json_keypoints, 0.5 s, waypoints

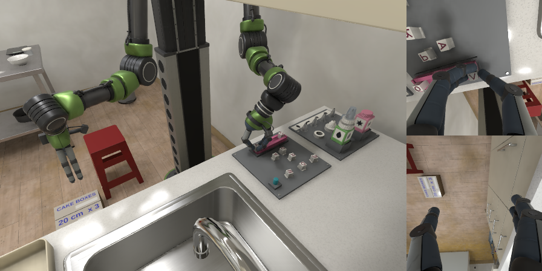R 230 -618 67, 3 -6 -100, 100 6 2, 126, tips 0 -75 146, 12 74 147, -12 74 147. L 484 -35 39, -1 7 -100, -39 -92 -6, 9, tips 0 16 146, 12 -4 144, -12 -18 147. Base. Camera 927 -511 589, -68 39 -62, 53 85 -4
{"right": {"points": [226.6, -610.3, 186.4, 157.0, -622.1, 64.9, 302.8, -613.6, 68.5], "thumb": [0.0, -74.9, 145.6], "index": [11.5, 73.6, 146.7], "middle": [-11.5, 73.6, 146.7]}, "left": {"points": [485.3, -43.2, 158.5, 478.5, -48.5, 38.0, 490.0, -21.7, 39.7], "thumb": [0.0, 15.7, 145.7], "index": [11.5, -3.6, 143.9], "middle": [-11.5, -17.5, 147.2]}, "base": [0.0, 0.0, 0.000]}

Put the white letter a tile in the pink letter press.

{"right": {"points": [226.6, -610.3, 186.4, 157.0, -622.3, 64.9, 302.8, -613.7, 68.4]}, "left": {"points": [473.0, -68.2, 159.7, 476.8, -53.4, 38.5, 495.3, -14.0, 52.5], "thumb": [0.0, 22.3, 145.7], "index": [11.5, -20.3, 146.7], "middle": [-11.5, -21.5, 147.2]}}
